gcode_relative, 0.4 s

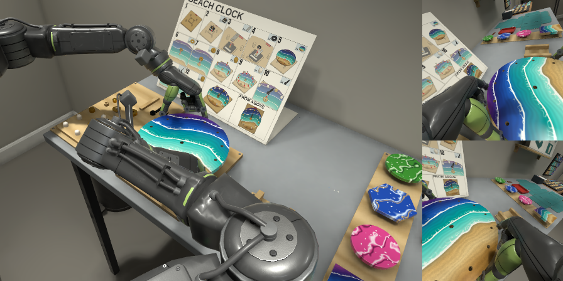R 436 11 60, 22 26 -94, 80 -60 3, 69, tips 15 -8 122, 15 108 123, 6 44 75, -10 40 67, -21 39 59. L 557 169 58, -19 -29 -94, -81 58 -2, 67, tips 13 11 122, 16 -99 125, 7 -43 74, -10 -40 66, -21 -39 60. Base. Camera 204 -349 571, 48 56 -68, 79 -61 6

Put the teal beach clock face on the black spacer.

T1 G91 G1 X0.7 Y0.1 Z-12.2 A0.0 B0.0 C0.0 S67.9
T2 G91 G1 X-0.1 Y-0.7 Z-11.4 A0.0 B0.0 C0.0 S52.4
